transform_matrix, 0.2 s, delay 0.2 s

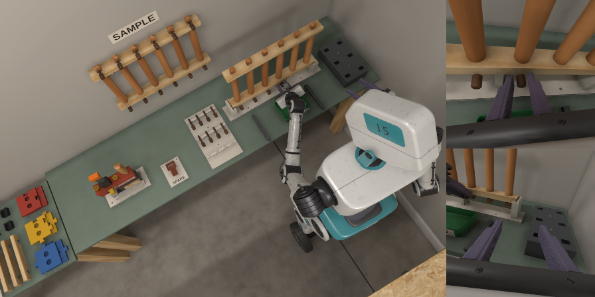R 421 -297 134, 95 17 -26, 17 -98 0, 70. L 635 -33 79, 76 -22 -62, -2 -95 31, 26. Base. Camera -54 480 1631, 33 -6 -94, -48 -87 -12
right matrix: 0.257 0.173 0.951 0.421 0.044 -0.985 0.167 -0.297 0.965 -0.001 -0.261 0.134; gripper: 0.070
left matrix: 0.654 -0.016 0.756 0.635 0.226 -0.950 -0.215 -0.033 0.722 0.311 -0.618 0.079; gripper: 0.026
base: 0.000 0.000 0.000

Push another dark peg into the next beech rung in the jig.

left matrix: 0.653 -0.015 0.757 0.618 0.226 -0.950 -0.214 -0.031 0.723 0.311 -0.617 0.079; gripper: 0.032
